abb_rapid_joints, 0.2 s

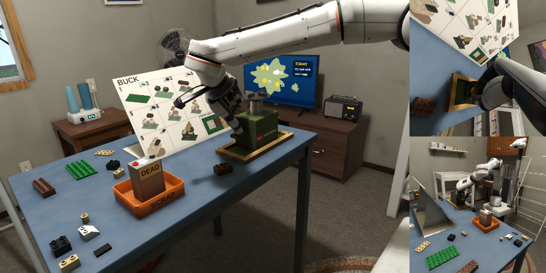R joints -28 18 84 -77 100 26, 614 101 96, -24 -42 -87, 86 -50 1, 9, tips 20 45 176, 22 87 177, 9 64 89, -15 61 79, -31 59 72. Torso joints 251. Base. Camera 70 690 398, 71 -60 -37, -67 -74 -9
MoveAbsJ [-28.0,17.6,83.5,-77.3,99.7,25.6], vmax, fine, tool0;
g_MoveTo 8.7;
Set_thumb [20.1,45.4,175.9];
Set_index [21.9,87.0,177.4];
Set_middle [8.9,63.6,89.0];
Set_ring [-14.6,60.9,79.4];
Set_little [-31.1,59.0,71.9];
Set_torso [251.1];
Set_base [0.0,0.0,0.0];

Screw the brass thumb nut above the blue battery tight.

MoveAbsJ [-27.2,24.3,74.3,-82.5,113.9,24.0], vmax, fine, tool0;
g_MoveTo 0.0;
Set_thumb [24.2,65.4,169.8];
Set_index [24.8,67.0,170.7];
Set_middle [8.7,63.8,89.3];
Set_ring [-15.0,61.4,79.1];
Set_little [-30.5,58.9,71.9];
Set_base [0.2,0.1,0.0];
